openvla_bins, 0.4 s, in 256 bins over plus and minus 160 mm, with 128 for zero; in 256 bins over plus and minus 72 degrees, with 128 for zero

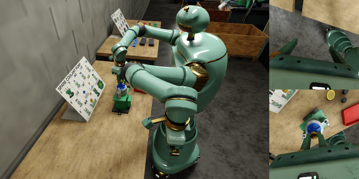R -91 -59 1052, -1 78 63, 52 -53 67, 24. L 118 193 550, -1 78 63, 10 -62 78, 110. Base. Camera 853, 2 -78 -63

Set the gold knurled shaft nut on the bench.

128 126 126 129 62 75 0 128 128 128 128 128 128 255 128 128 128
